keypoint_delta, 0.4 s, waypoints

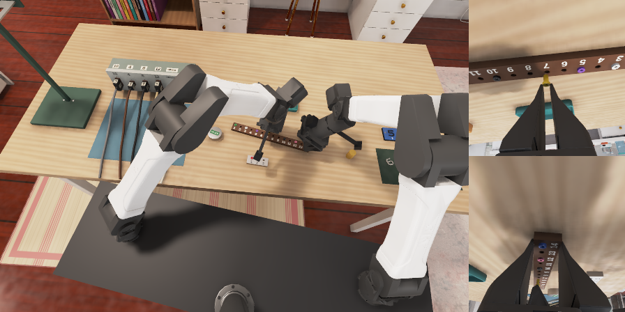R 250 709 394, -47 87 15, -32 -2 -95, 29. L 120 688 443, 14 85 50, -95 -2 31, 8. Camera 726, 0 89 45, 100 0 0

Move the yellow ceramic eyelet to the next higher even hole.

R500500500497500490503500509 L512499496513500496498499500
